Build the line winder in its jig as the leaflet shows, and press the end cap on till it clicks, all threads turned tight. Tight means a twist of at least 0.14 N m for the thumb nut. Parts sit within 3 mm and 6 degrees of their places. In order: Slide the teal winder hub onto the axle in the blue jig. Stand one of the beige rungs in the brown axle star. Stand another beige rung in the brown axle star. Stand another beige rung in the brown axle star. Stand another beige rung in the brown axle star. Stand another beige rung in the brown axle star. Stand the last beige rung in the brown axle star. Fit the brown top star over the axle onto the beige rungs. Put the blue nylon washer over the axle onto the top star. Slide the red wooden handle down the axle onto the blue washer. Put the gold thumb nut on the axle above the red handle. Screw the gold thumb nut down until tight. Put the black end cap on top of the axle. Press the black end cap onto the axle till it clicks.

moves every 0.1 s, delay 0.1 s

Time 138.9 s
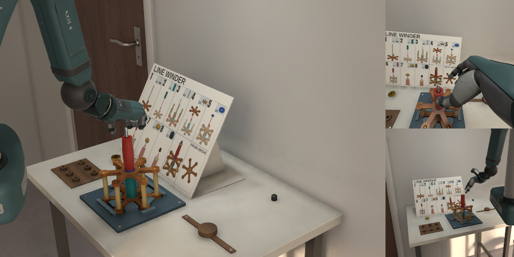C524 R455639570485582555595496532037t515511624i515582626m507544574e420515507

R488501531494484491500
R488503529494484490500
R488505528494484490500
R488506527494484490500
R489507526495485489500
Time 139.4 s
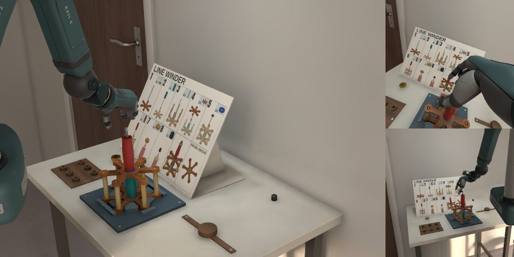C524 R449641584486590541580485558036t515511624i515582626m507544574e418518514

R489508525495485489500
R489508524495485489500
R490509524495485489500
R490510523495485488500
R490511523495485488500
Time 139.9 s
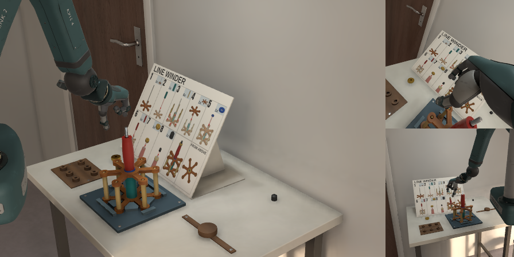C524 R444645596496595530558477578036t515511624i515582626m507544574e417523522

R490511522495486488500
R490512521496486488500
R490512521496486488500
R491513521496486488500
R491514521496486488500
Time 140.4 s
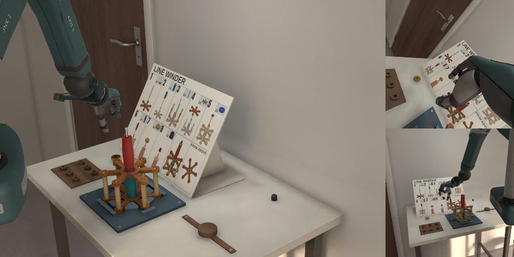C524 R439651606510597523530475592036t515511624i515582626m507544574e416530530

R491515520496486487500
R491516520496486487500
R491517520496486487500
R491517520496486487500
R491518519497486487500
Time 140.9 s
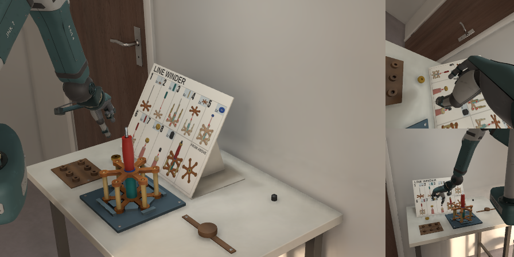C524 R435660618528594521497478598036t515511624i515582626m507544574e414539538

R492519519497487487500
R492521519497486487500
R492523520497486487500
R493525520497487487500
R494527520497487487500
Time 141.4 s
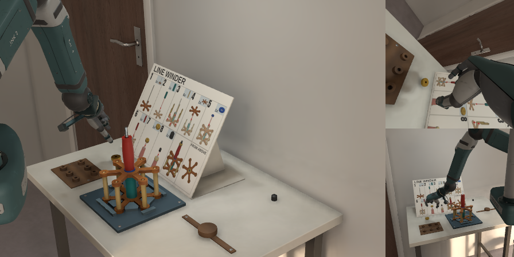C524 R432670627542587525472486595036t515511624i515582626m507544574e412551546

R496531519497487486500
R497533518498487486500
R500530514498490489500
R501524509499494492500
R501513504500497496500
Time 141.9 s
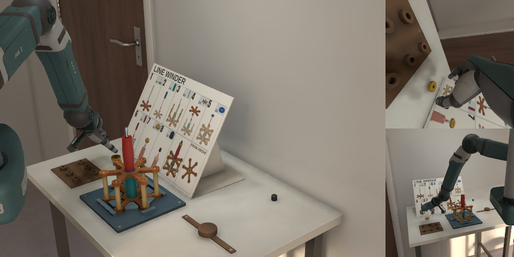C524 R432685636555577531452499588036t515511624i515582626m507544574e411567552

hold
hold
hold
R503509501t500505500i500496500
R505517502
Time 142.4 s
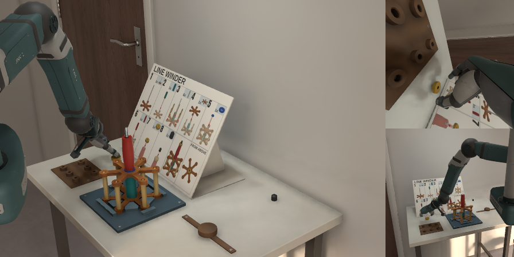C524 R432688637556576533450500587035t515512625i515581626m507544574e411569553

R506519502500501500500i500495500
R504513502t499504500i500495500
R502507501t499504500i500494500
Rt500504500i500494500
Rt500504500i500493500
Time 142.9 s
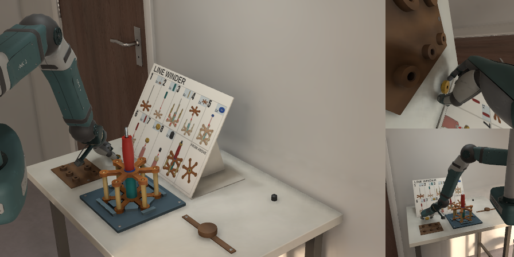C524 R434694638557576532451500587024t515519625i515573626m507544574e412576554

Rt500504500i500493500
Rt500505500i500493500
Rt500505500i500493500
Rt500505500i501493500
Rt500503499i500495498
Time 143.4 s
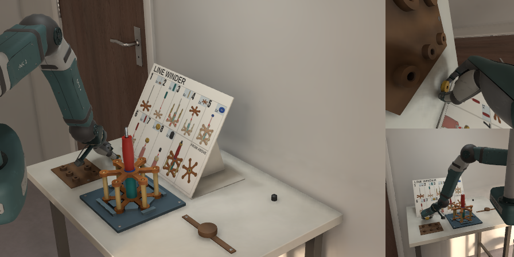C524 R434694638557576532451500587016t515523625i515564627m507544574e412575554

Rt500507498i501492497m500500499
Rt501511497i502490496m500500497
R500498500t501512497
R500490500i501490498m500500497
R500481499t501511498m500500497
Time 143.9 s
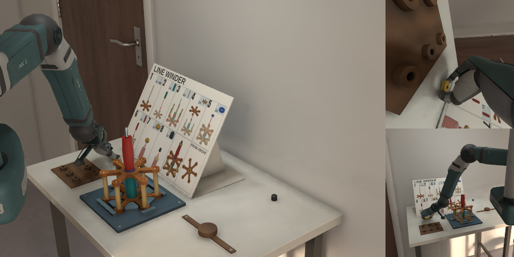C524 R434693638557576532451500587014t515525624i515564625m507544571e412574554

R498469492i501489497m500500497
R497460485
R496455475m500500497
R497457467
R498459462499501500500
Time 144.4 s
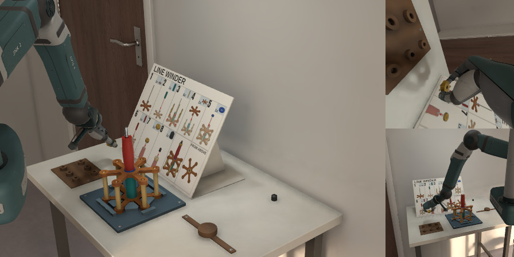C524 R432672626557576532451500587014t515524624i515563625m507544566e411554547

R500461459499502500500m500500497
R504463457500503500500
R506464456500503500500
R509466456499504500500
R512466456499505500500
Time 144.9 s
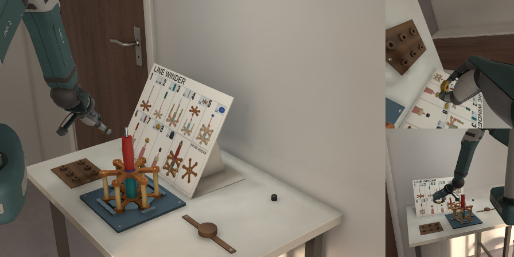C524 R434655607558576530455500589014t515524624i515563625m507544564e411532533

R515467455500506500500
R518469456500507500500
R521471456499508500500
R525472457499509500500
R527476459500509500500
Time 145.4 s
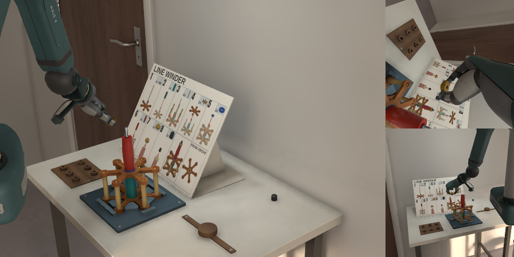C524 R443639585561576523466500594014t515524624i515563625m507544564e411516514

R528482464500509500500
R524492473499508500500
R517500483499505500500
R510502491
hold
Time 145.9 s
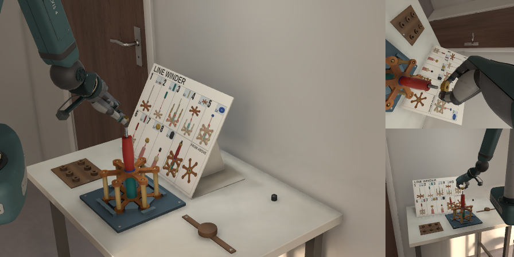C524 R453636574563576515476500597014t515524624i515563625m507544564e413512506

R502500498500501500500
hold
hold
R501504502
R501508502499501501500
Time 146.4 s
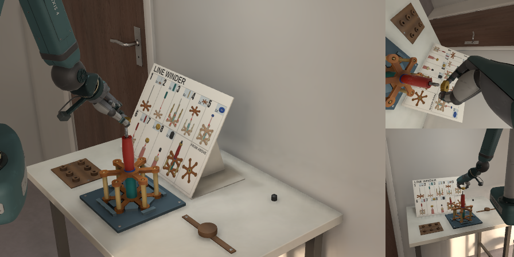C524 R453636573563576515477500597014t515524624i515563625m507544564e414513506

R501510502
R500509501500501501500
R500509500
R500510500
R500510500
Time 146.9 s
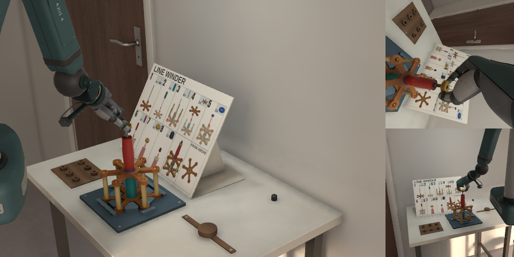C524 R453641574562577514478500598014t515524624i515563625m507544564e416516511

R500509500
hold
hold
hold
R501499500499505507500
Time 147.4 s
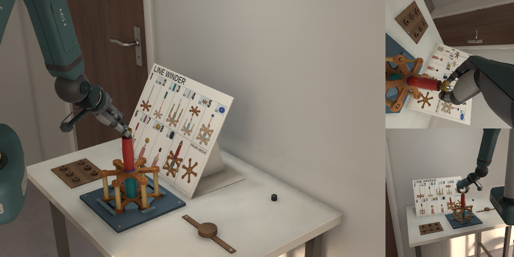C524 R453644574562577514478500597014t515524624i515563625m507544564e417517513

R502498501498511514500
R504497502499521525500
R505497502500531532500
R506497501504537533500
R506497500508540531500
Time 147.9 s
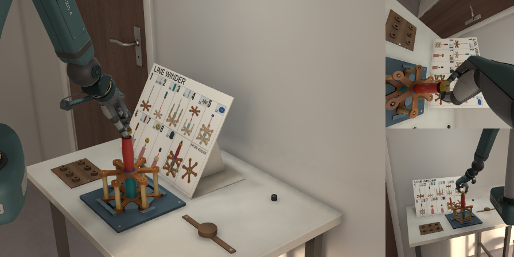C524 R454643574525597495519500598015t514524624i515563625m507544564e417515509

R506498498513542528500
R505499497516543526500
R504500494521543523500
R503501493525542522500
R502502492530539519500
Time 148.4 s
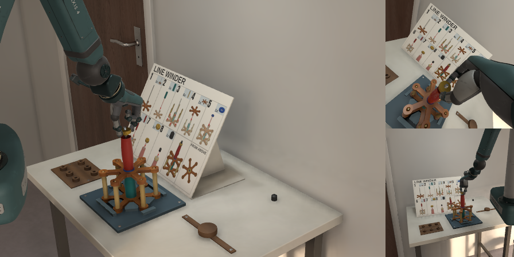C524 R454643573484596524581499558014t513524624i515563625m507544564e420515508

R501504492535535517500
R500506492541531514500t504511497i501490497m500501499
R499506492542524511500
R499504495529514506500
hold
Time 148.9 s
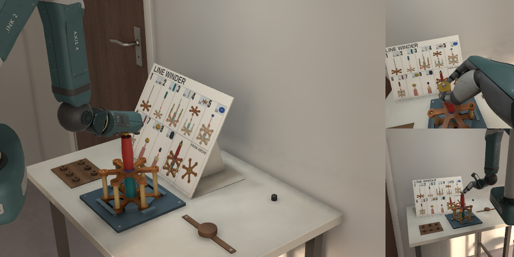C524 R454644572489558581599500514015t514525624i515563625m507545563e430528520

R500500499
hold
R500500500
Rt503508499i501493498
R500499501498499500500t501503500i500498500
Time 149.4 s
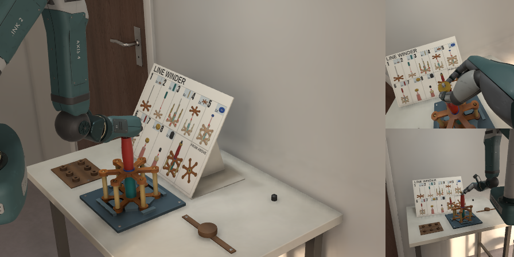C524 R454644572489556582599500513015t514525624i515563625m507545563e430529521

R501499502492497499500t500499500i500501500
R501497505475488494500t500497500i500503500
R502495508460476490500t500497500i500503500
R501493509455466484500
R500494508459459481500
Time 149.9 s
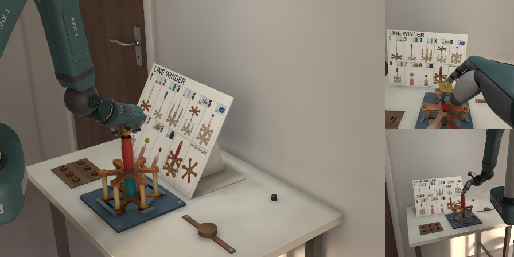C524 R455644573482588543591498542020t514521624i515567626m507545563e422517510

R498496506466455477500i500502500m500500501
R496498505472452474500t500501500i500504500m500499504
R494500503478451471500
R492501502483451468500t501502500m500499505
R492502500490452463500m499500506
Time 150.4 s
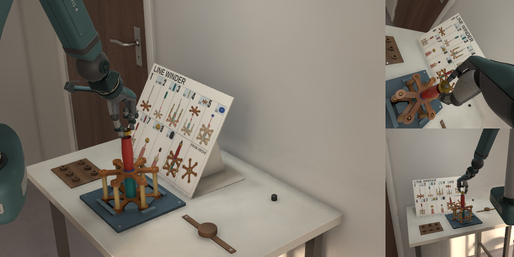C524 R454643574519598496528499596021t514522624i515571626m507544567e417515509

R491504498495455459500m499500506
R492506495502461454500m500500502
R493507495507468453500m500500502
R495504496506481468500m500500502
hold
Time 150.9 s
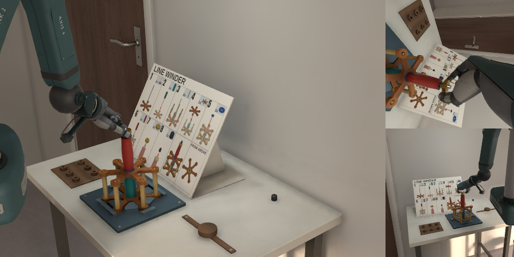C524 R453644573575560528465500594020t515523624i515571626m506544573e419522519

Rm500500502
R500500499
R500501500500500500500
hold
Rt500504500i500494499
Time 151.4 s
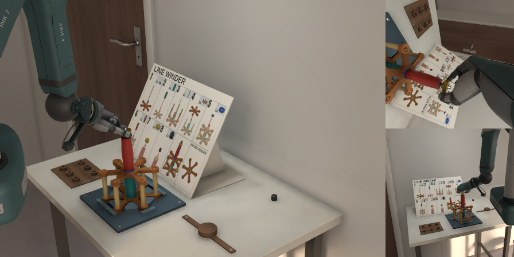C524 R453644573575560528465500594020t515523624i515571626m506544574e419522519

R499500500500500502500
R499500501499501503500t500504500i500494500
R499499501499502504500t500499500i501500500
R502498502497508514500t501504499i501497499m500500499
R505496504494519531500t501509498i501494498m500500497
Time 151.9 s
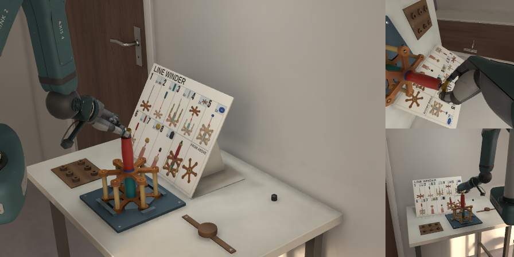C524 R452644574570567523469499595016t515524624i516567625m506544574e418520517

R507494504494531543500t501511498i500491498
R507494504498539544500i501492498m500500497
R507496503504543540500t502510498i501491498m500500497
R507497500510547536500m500500497
R506498497515548532500i501492498m500500497
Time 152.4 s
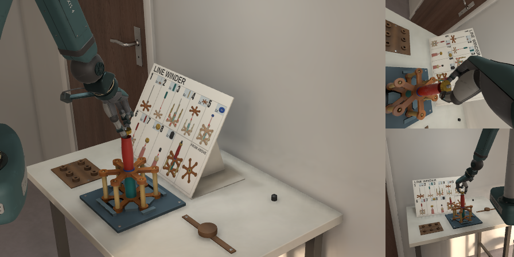C524 R453644574511599496537499593014t514525624i516565625m506544569e418515509

R506499495520548528500m500500497
R504501494526547525500
R503502492532545523500m500500497
R501504491539541520500
R500507491546535516500m500500497
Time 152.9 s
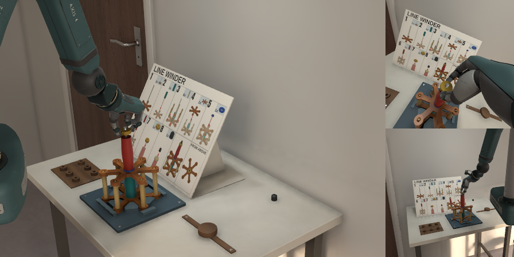C524 R454644573482585549593499537014t514526624i516565625m507544565e422518511

R499505492539524511500
R499503495521511506500
R500501498507503502500m500501499
hold
hold
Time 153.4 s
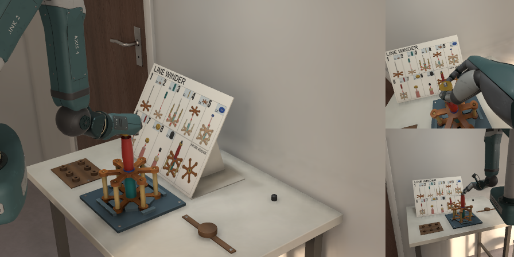C524 R454644572487561579599500516014t514526624i516566625m507545563e429527520

R500499500497499499500t501505499i500496499
R500498501492496498500t499500500i500501500m500499500
R501497505477487494500t500498500i500502500
R502495508462476489500t500498500i500502500
R501493508457466484500
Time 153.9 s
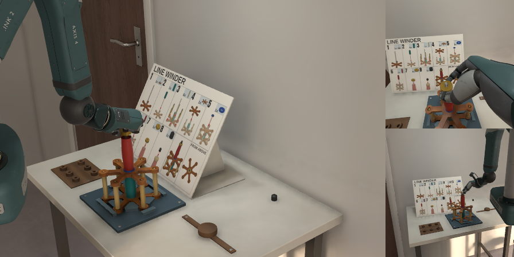C524 R454644573482586547592498539018t514523624i516568625m507544563e423519512

R499494507461459480500
R498497507468455477500
R496499506474452474500
R494500504480452471500
R493501501485452468500
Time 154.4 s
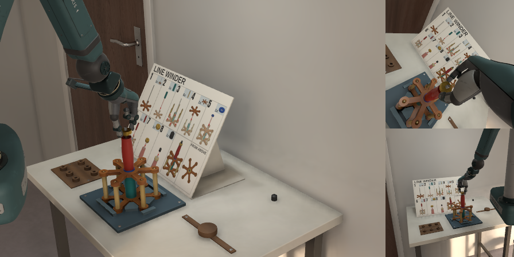C524 R454643574508600498542499591018t514523624i516568625m507544563e418515509

R492502499491454464500
R491504498496457460500
R492506496502462455500
R493506495507469454500
R495504496506481469500
